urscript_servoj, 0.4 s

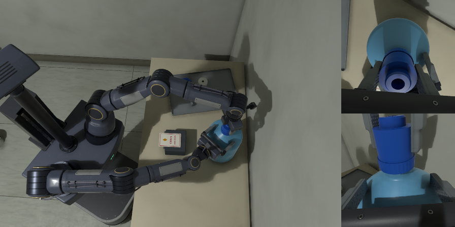R joints -30 95 20 33 67 24 65, 600 401 235, 27 94 -20, 96 -27 0, 110. L joints 17 49 3 39 -22 86 -147, 608 425 299, 0 0 -100, 74 -67 0, 55. Torso joints 588. Base. Camera 666 -158 1565, -23 36 -90, 86 51 -2
servoj([-0.5192, 1.6494, 0.3540, 0.5788, 1.1756, 0.4233, 1.1389]) # right
rq_move(0) # right
servoj([0.2902, 0.8536, 0.0511, 0.6879, -0.3777, 1.5081, -2.5621]) # left
rq_move(128) # left
set_torso([0.588])
set_base([0.000, 0.000, 0.0000])

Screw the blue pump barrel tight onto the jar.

servoj([-0.5268, 1.6580, 0.3320, 0.5722, 1.1636, 0.4232, 1.1695]) # right
servoj([0.2915, 0.8560, 0.0534, 0.6814, -0.3783, 1.5135, -2.5772]) # left
rq_move(151) # left
set_base([0.000, 0.000, -0.0004])
